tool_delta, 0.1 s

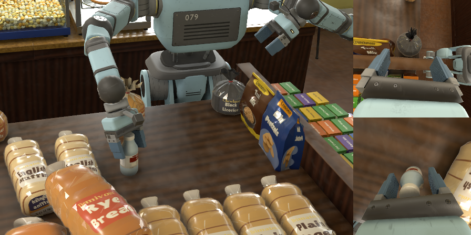R -94 860 1257, 30 91 -27, -68 0 -74, 70. L 323 708 1677, -72 67 -16, -22 0 98, 94. Camera 941, 2 51 86, 100 -4 0

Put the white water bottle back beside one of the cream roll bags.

R500500500500500500497 L500500500500500500500
